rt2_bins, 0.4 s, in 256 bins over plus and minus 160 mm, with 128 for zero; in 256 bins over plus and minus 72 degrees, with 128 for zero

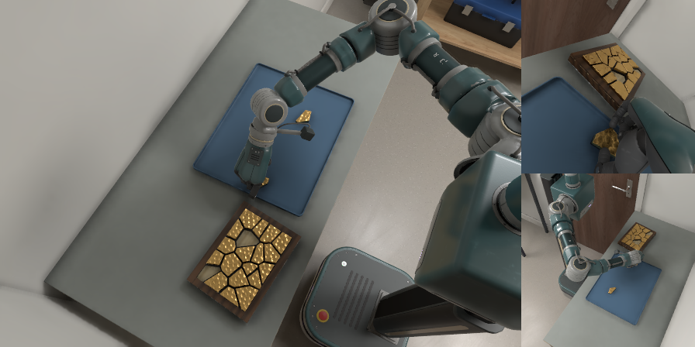R 473 -31 871, 0 0 -100, -11 99 0, 21, tips 16 21 107, 17 70 108, 6 44 67, -10 40 59, -21 40 54. Base. Camera 299 309 1759, 19 -38 -91, -89 -45 0

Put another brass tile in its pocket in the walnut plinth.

0 127 128 145 128 128 128 239 129 130 127 129 126 127 128 129 126 128 129 126 128 129 127 128 128 128
